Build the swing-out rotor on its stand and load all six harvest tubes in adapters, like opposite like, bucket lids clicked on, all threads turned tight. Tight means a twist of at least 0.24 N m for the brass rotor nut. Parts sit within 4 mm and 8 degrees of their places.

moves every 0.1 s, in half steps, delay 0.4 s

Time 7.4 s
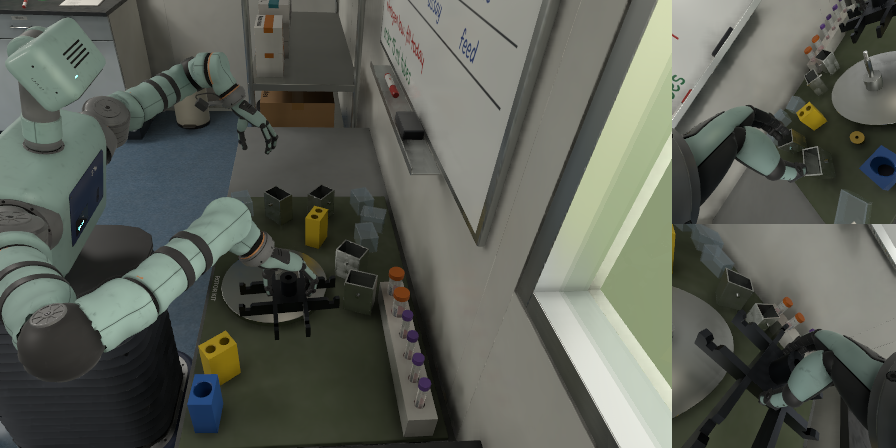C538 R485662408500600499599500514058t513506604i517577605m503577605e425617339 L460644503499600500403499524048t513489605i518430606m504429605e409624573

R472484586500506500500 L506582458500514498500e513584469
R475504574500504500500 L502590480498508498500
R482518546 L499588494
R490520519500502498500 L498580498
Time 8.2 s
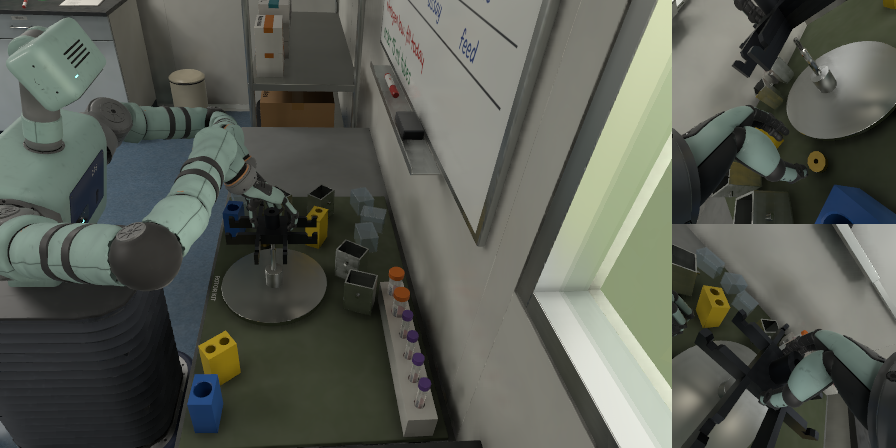C538 R475653443500600499600501506058t513506604i517577605m503577605e441609367 L464679482500600500411500545048t513491605i518430605m504430605e419654561

hold
hold
hold
hold
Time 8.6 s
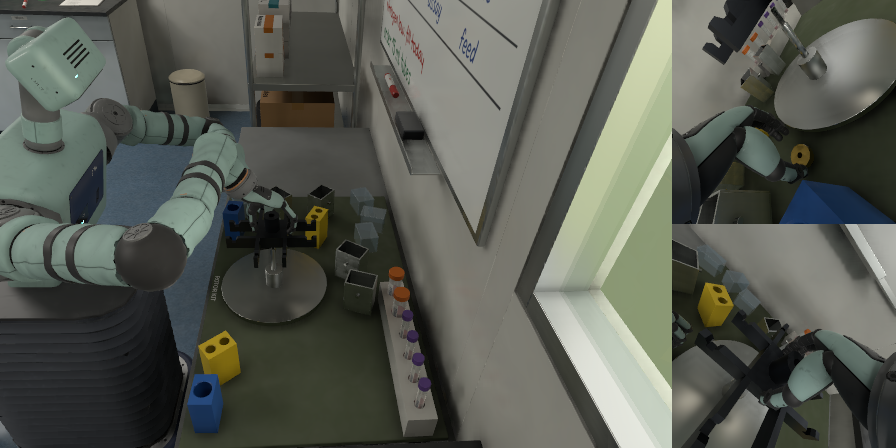C538 R474656443500600499600500506058t513506604i517577605m503577605e442610368 L464690482500600500411500545048t513491605i518430605m504430605e416661561

hold
L496494500
hold
L496494500
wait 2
R494494501502498500500 L498514500t500498500i500501500m500502500
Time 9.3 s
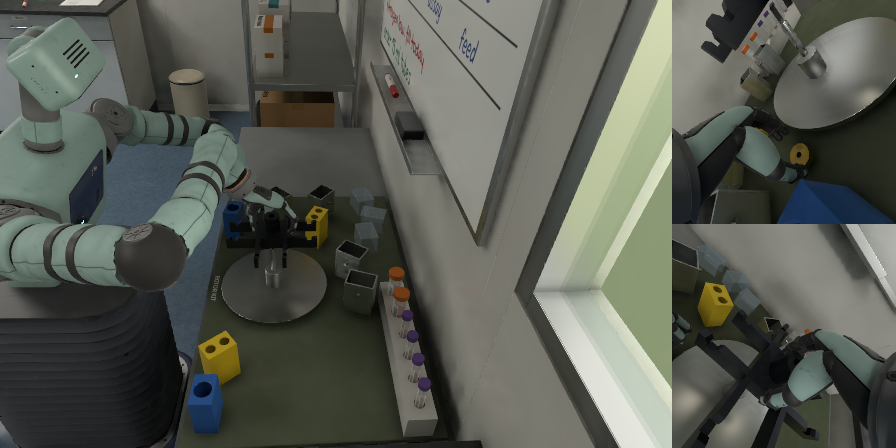C538 R475656443500600499600500506058t513506604i517577605m503577605e442610367 L464690482500600500411500545048t513491605i518430605m504430605e416661561

Rt500526496i500484500m501490499 L500530502t500495500i500505500m500505500
R496496500t500525497 L498528500
R496496500t500524497i500485500 L498518500t500496500i500505500m500505500
R496498500t501523497i500486500m500491499 L498508500t500496500i500506500m500505500
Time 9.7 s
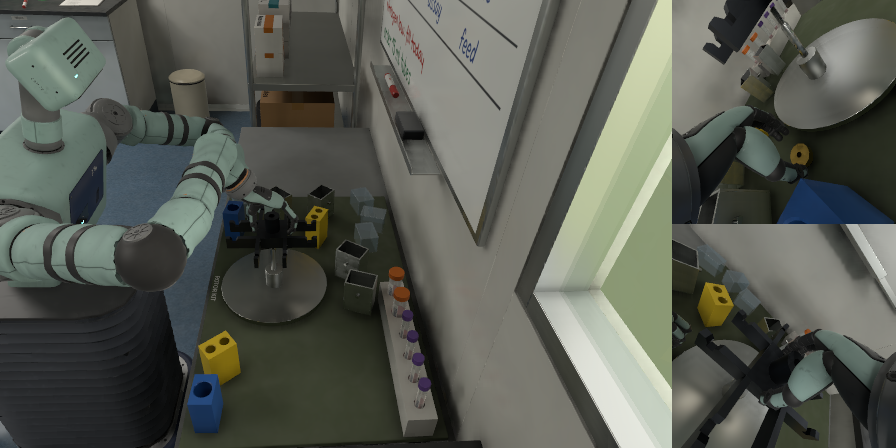C538 R475656443500600499600500506058t513506604i517577605m503577605e442610367 L464689482500600500411500545048t513491605i518430605m504430605e416661561

R496502500 Lt500496500i500505500m500505500
R498508500t501523497 Lt500496500i500506500m500505500
R498512500 Lt500495500i500506500m500505500
R498516500500500500500t502522498i499487500 Lt500495500i500506500m500505500
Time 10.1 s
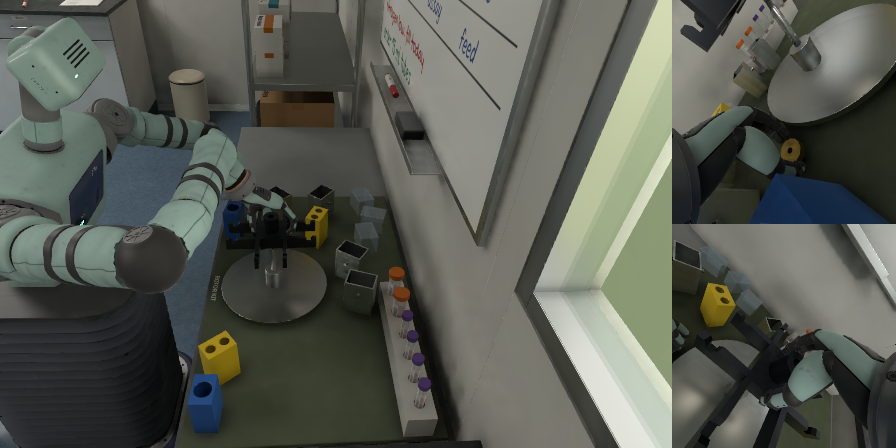C538 R474657443500600500600500507058t512506605i518576606m503577605e442611367 L464696482500600500411500545039t513486605i518435606m504435605e414665560

R496518500 Lt500496499i500503499m500501500
R496516498 Lt501488497i500507498m500502499
R498512498500500500500 Lt501480494i499511496m500504498
R498512500 Lt501483495m500505498
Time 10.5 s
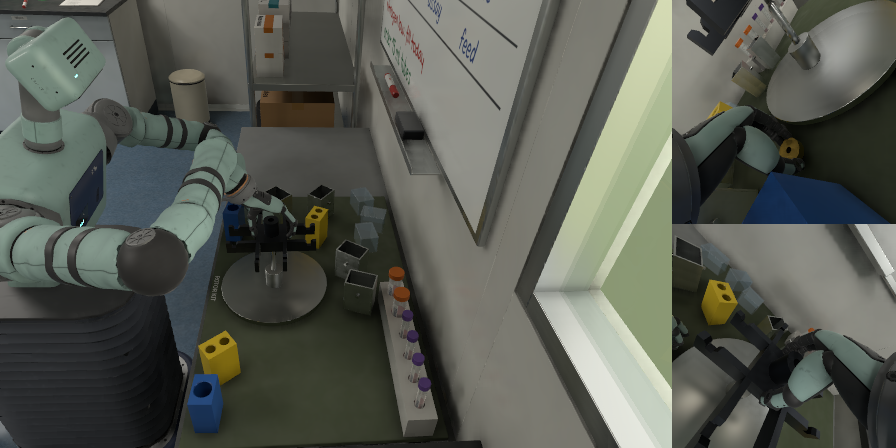C538 R474660444500600500600500507058t512506604i518576606m503577605e443612367 L464696482500600500411500545029t513483605i518441606m504441605e414665560

R498518500 Lt501488497i499508498
R496528500 Li500508498
R496536500
R496538500
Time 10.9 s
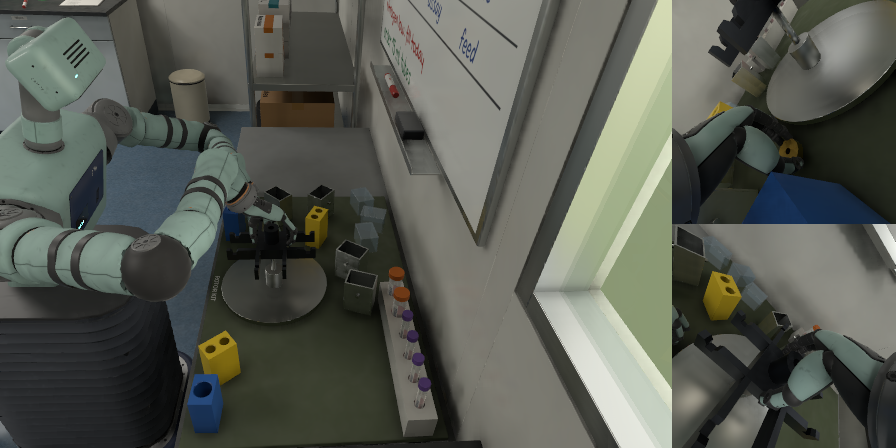C538 R474665443500600500600500507059t513505605i517576606m503577605e443615367 L464696482500600500411500545025t513480604i518443605m503441605e414665560

R496538500
R496524500
R496510500
hold
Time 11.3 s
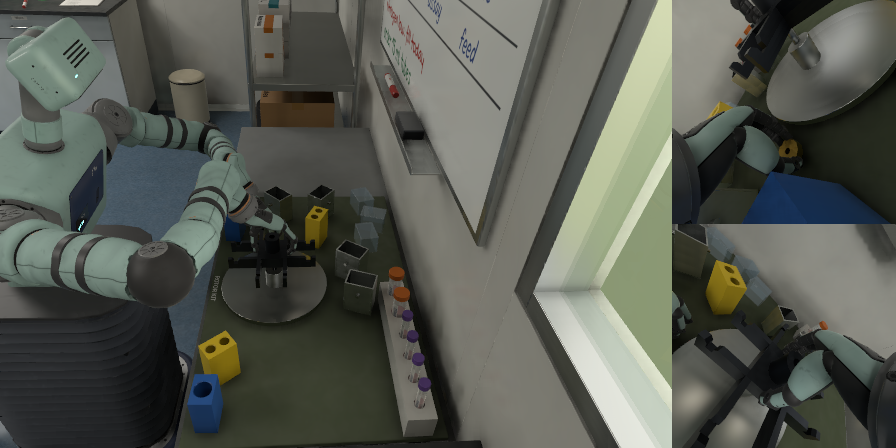C538 R474672444499600500600501507058t513506605i517577606m503577605e444619368 L464696482500600500411500545025t513480604i518443605m503441605e414665560

hold
hold
R498496500t500511500i500493501m500496500
R498494500t499500500i500499500m500499500
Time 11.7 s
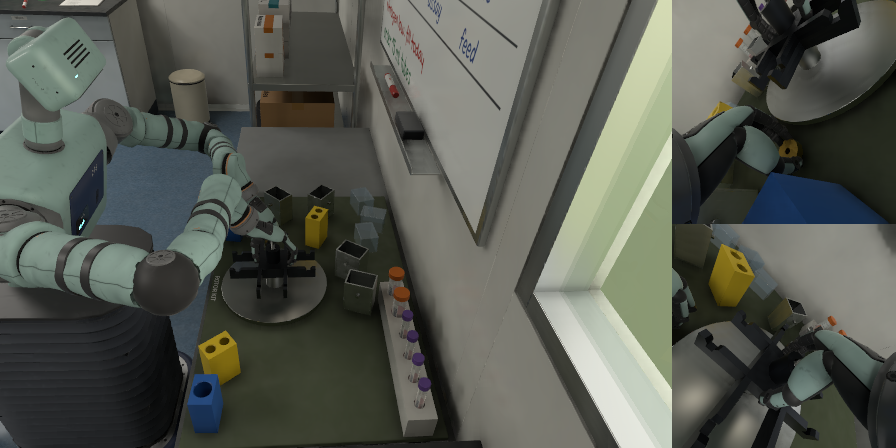C538 R474679444499600500600501507058t513506605i517577606m503577605e445623368 L464696482500600500411500545025t513480604i518443605m503441605e414665560

Rt500499500i500501500m500501500
R496492500t500499500i500502500m500502500
R496478500t500499500i500502500m500502500
R498460498t500498500i500502500m500503500
R498438498t500493500i500504500m500504500
R499422494i500502500m500502500
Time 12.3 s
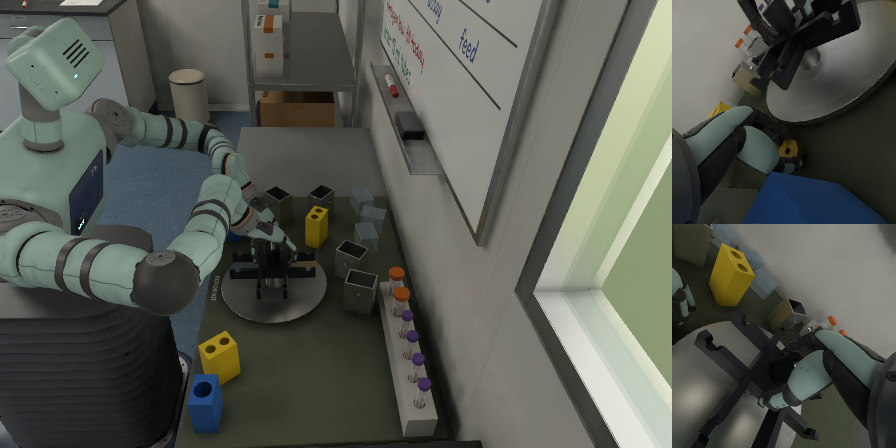C538 R474679444499600500600501507062t512504605i517578606m503578605e445622368 L464696482500600500411500545025t513480604i518443605m503441605e414665560

R498426474500508500500
R499440448500516500500 L498492498502498500500
R501460424500522500500e471482449 L498472498502494500500
R503476408500526500500e465494441 L499448494500490500500
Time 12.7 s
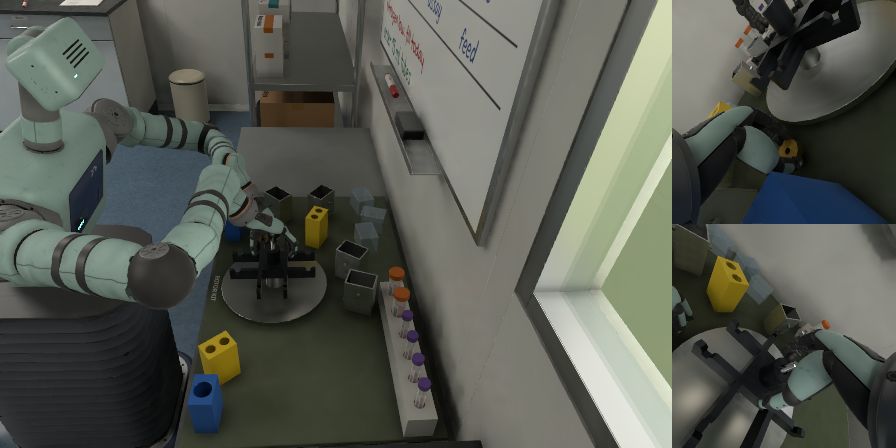C538 R474671443500600500600500507068t512501605i517582606m503582605e444618367 L464696482500600500411500545025t513480604i518443605m503441605e414665560

R503484402500528500500 L502428482500480500500
R503486400498528500500 L505416468500468500500t501486496i499510497
R501486400498528500500 L510416455500464500500t501484496i499511497m500506498
R501486402500528500500 L513422443500464500500t502482495i499512496m501507497
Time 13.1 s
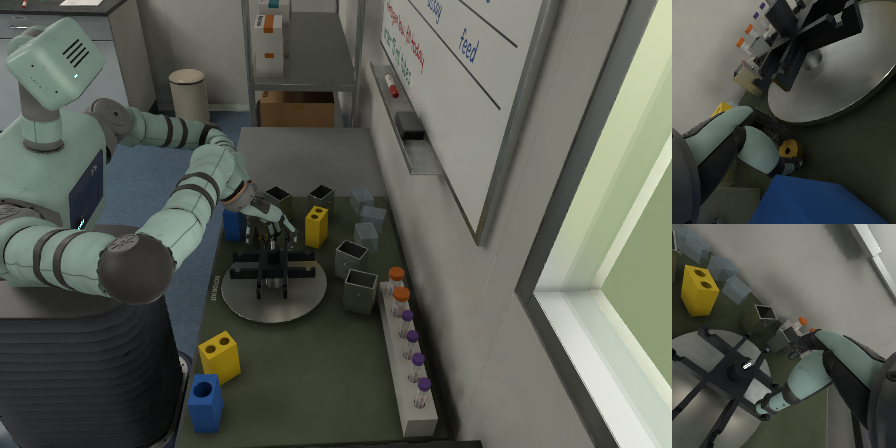C538 R474658433500600500600500496073t512496605i517582606m503582605e439610360 L464694482500600500410500543025t513480604i518443605m503441605e415664560

R503488402500528500500 L514428435500464500500
R503488404498528500500m501500500 L515434429500462500500t502480494i500513496m501508497
R502490410498526500500 L517442425500462498500
R501492420498522500500 L517448423500464498500e534428399
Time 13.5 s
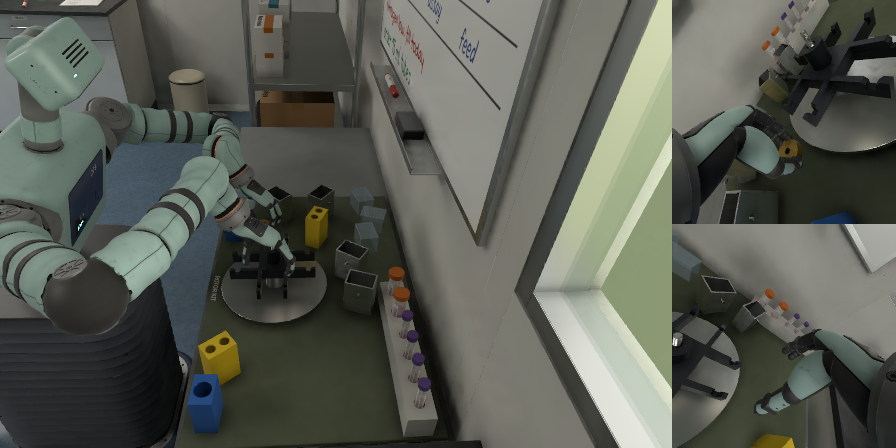C538 R476655411500600500597500475073t512496605i517582606m503582605e428608346 L465678476500600500403500523025t513480604i518444605m503441605e427652552

R500496440498518500500 L517456421498466498500e522438398
R499498464500512500500 L515466427498468498500e513450405
R499498484500506500500 L511484449498476500500e505470428
R499498494 L507498471498484500500
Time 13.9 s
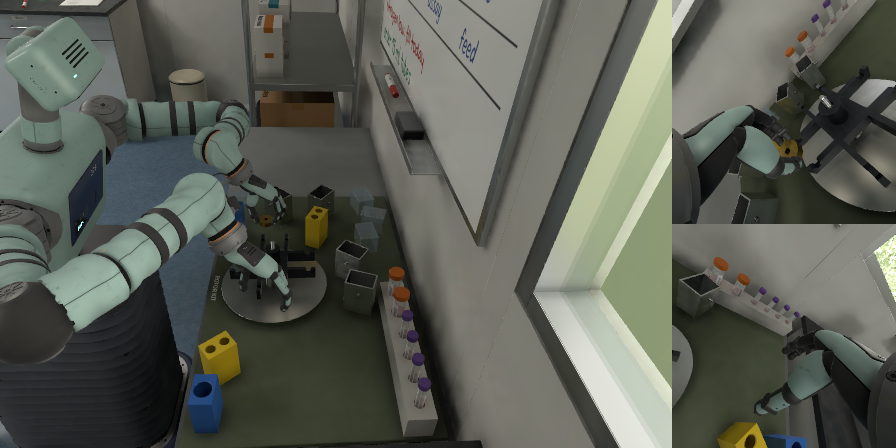C538 R477654390500600501590500456073t512496605i517582606m504582605e417607336 L470664461500600501400500495024t513480604i518444605m504442604e440634533

L501500486
L498498496498498498500
hold
hold
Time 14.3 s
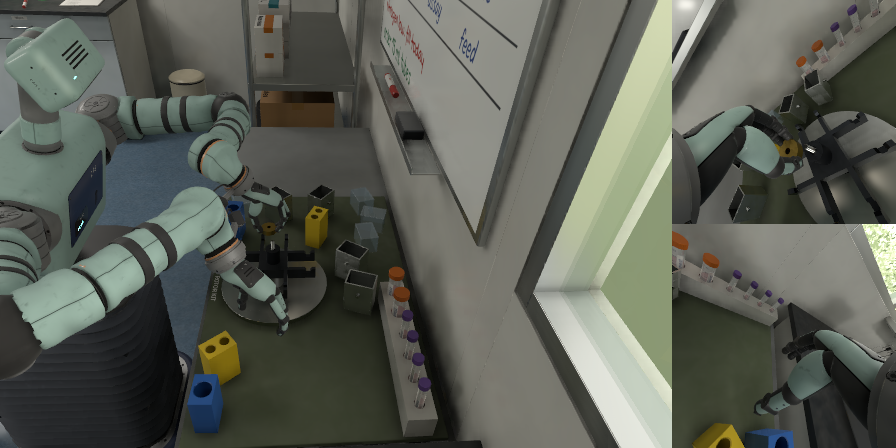C538 R477654380500600501585501447073t512496605i517582606m504582605e412608332 L473658445500600501404500472024t513480604i519444605m504442604e443622513

R498496502
hold
R498496504 L498498504
hold
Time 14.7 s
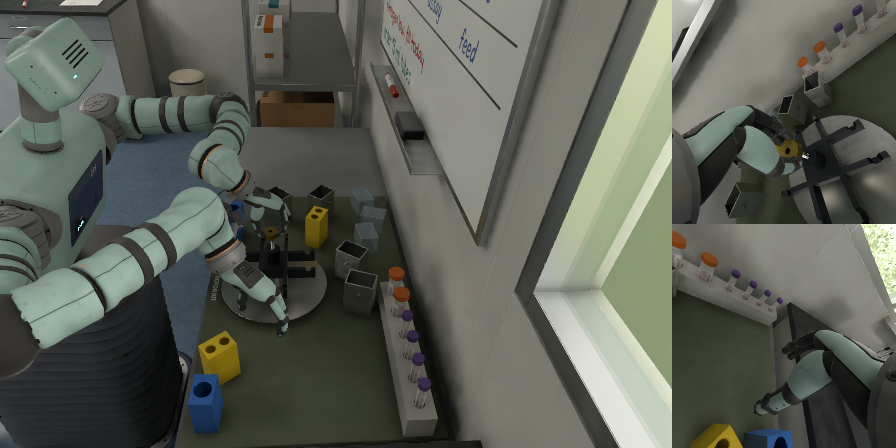C538 R477654380500600500585500447073t512496605i517582606m504582605e412608332 L474658443500600500405500469024t513480604i519444605m504442604e443621510

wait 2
L500498500502498502500
L502498500504498502500
R498496502 L500498500504500500500
L498500502
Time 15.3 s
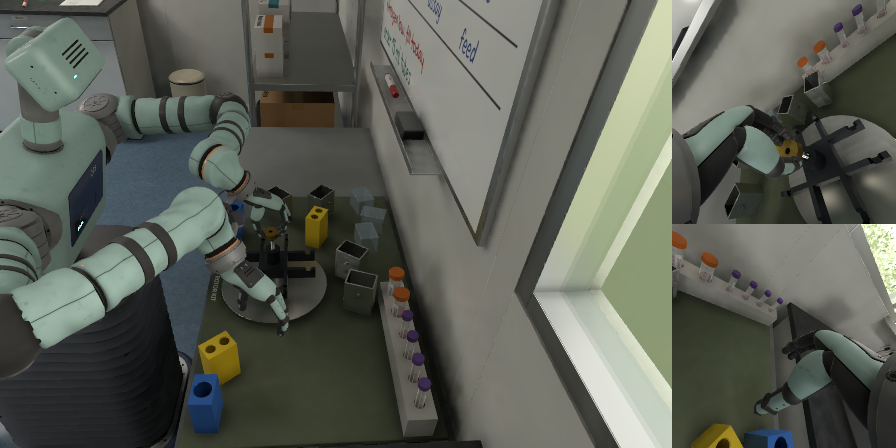C538 R477654380500600500585500447073t512496605i517582606m504582605e412608332 L474659443500600500405500469024t513480604i519444605m504442604e443621510

L498502502
L498506504
L498510502
L498512502t503480494
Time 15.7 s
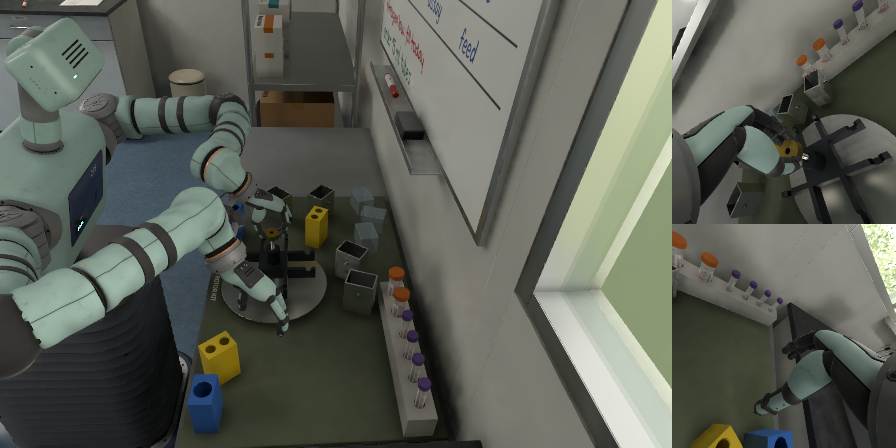C538 R477654380500600500585500447073t512496605i517582606m504582605e412608332 L475659443499600502405500468024t513480604i519444605m504442604e443621509

L496514502
L496512502
L498508502
L498504502
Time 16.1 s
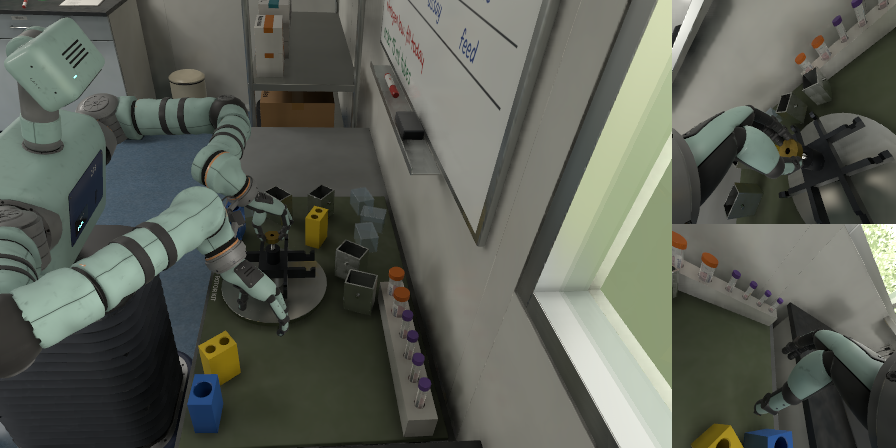C538 R477654380500600500585500447073t512496605i517582606m504582605e412608332 L475662443499600502405500468024t513480604i519444605m504442604e443622509

L496500502
L496498502500508500500
L496496502500546502500e501560530
L494496499498586504500
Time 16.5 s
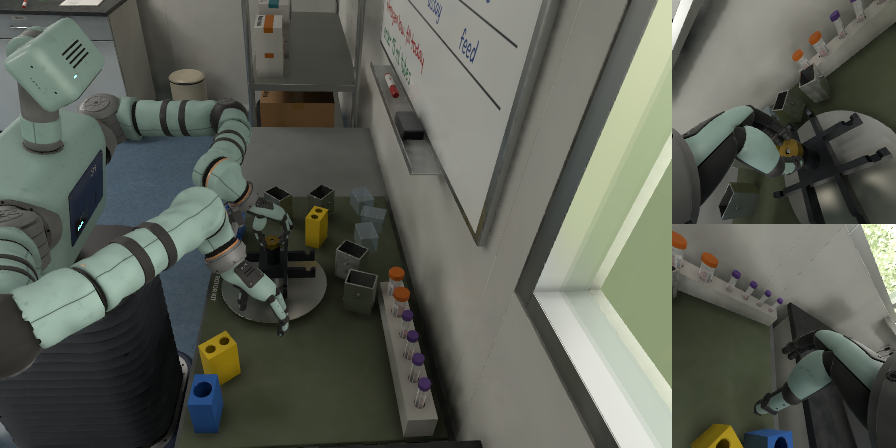C538 R477654380500600500585500447073t512496605i517582606m504582605e412608332 L475665443499600502405500468024t514480604i519444605m504442604e443624509

L494496501498602502500
L494496501498608502500
L494496499498608502500
L494496499498608500500
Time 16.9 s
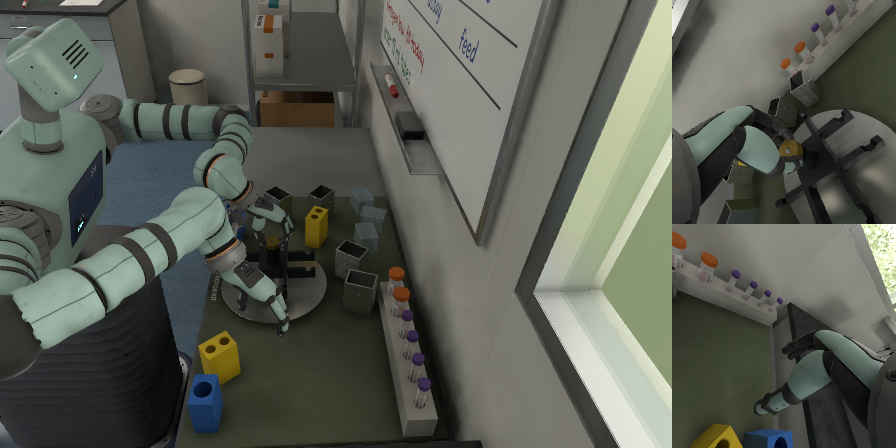C538 R477654380500600500585500447073t512496605i517582606m504582605e412608332 L475665443498600503400499492024t514479604i519444605m504442605e443630512

L494496501500608502500e488540503
L494496501500608502500
L494496501498608502500
L494496501498608502500e508490453
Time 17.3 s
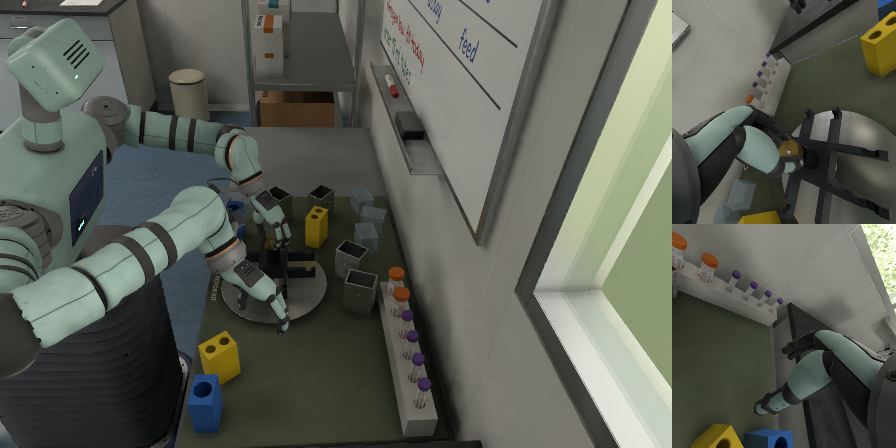C538 R477654380500600500585500447073t512496605i517582606m504582605e412608332 L474665443499600502425497566024t515480604i518445605m504442604e440647523

L494496501500608502500
L494496501500608502500t499480494m500506498
L496496502500610502500
L496496502500602500500
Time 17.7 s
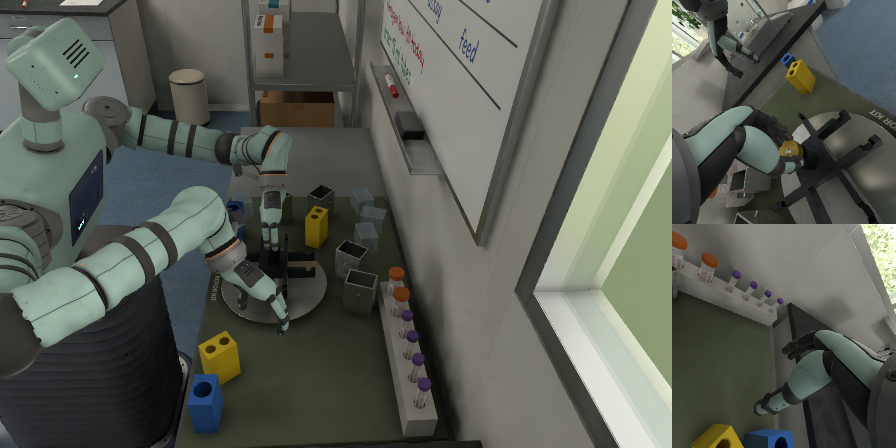C538 R477654380500600500585500447073t512496605i517582606m504582605e412608332 L474665443499600502497498600024t515480604i519445605m504443604e439652521

L496494500500562498500
L494494497502522498500
L494496499
hold
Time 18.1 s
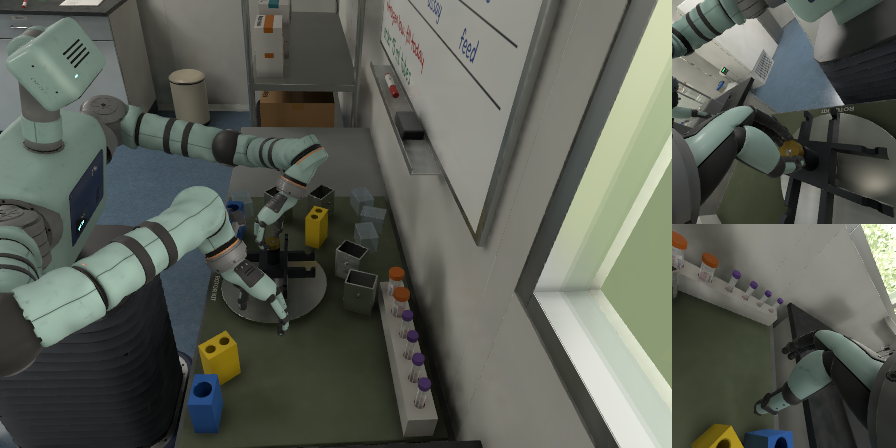C538 R477654380500600500585500447073t512496605i517582606m504582605e412607332 L473665444498600501571500571024t515481604i518446605m504443604e442643507

Lt497484496i499507498m500503499
Lt499495499i500503499m500501500
L494498499t500501500i500499500m500499500
L496500500t500501500
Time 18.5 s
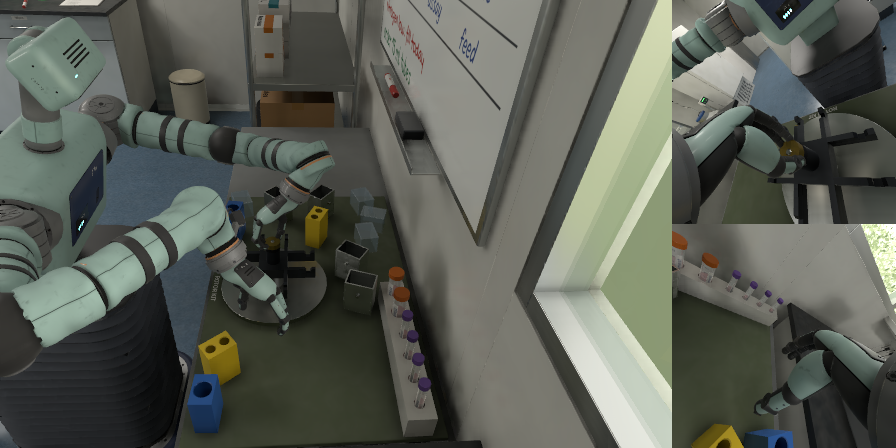C538 R477654380500600500585500447073t512496605i517582606m504582605e412607332 L474665444499600502582500557024t516481604i519446605m504444604e442638500

L496500500502494500500t500501500i500498500m500497500
L496500502502456498500i500497500m500497500
L498498504502414496500t499503499i500492500m500494500
L497498506500394496500t497508500i500487501m500489501
L498496504500392498500t497513500i500483501m500484501
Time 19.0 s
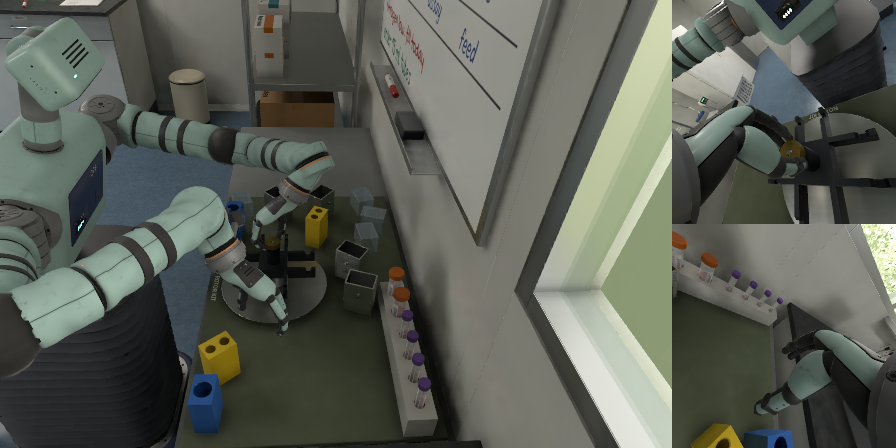C538 R477654380500600500585500447073t512496605i517582606m504582605e412607332 L473665443499600502582500558028t517485605i519445605m504443604e442638500

L498496502500392498500t497510500i499487500
L498498502500392498500e489516553
L498498502498392498500i499497500m500497500
L498496502500392498500t499500500e500484520
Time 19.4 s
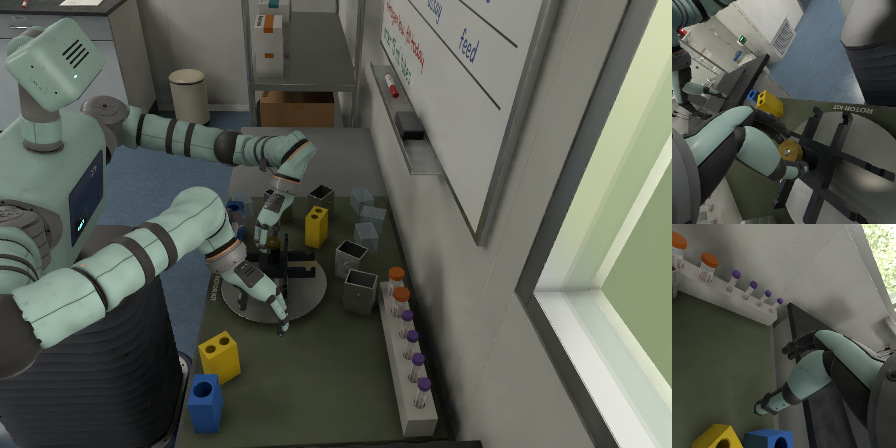C538 R477654380500600500585500447073t512496605i517582606m504582605e412607332 L473666444499600503531497595044t515491605i519434605m503434605e441647514

L498496502500392496500i500499500
L498496500500390496500
L498496500500390498500
L500496500498398498500
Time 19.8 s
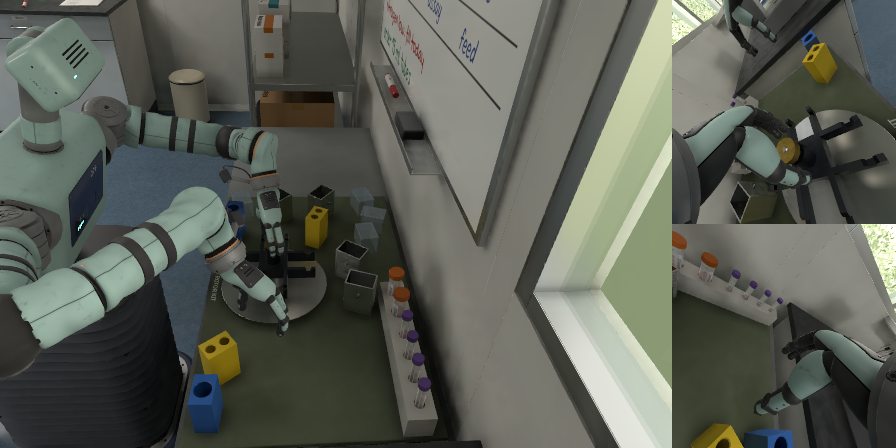C538 R477654380500600500585500447073t512496605i517582606m504582605e412608332 L473666444499600503451497587062t513498604i518424605m503424605e439650526

L510496501496436498500
L518496502496478498500
L518498502
L518498506
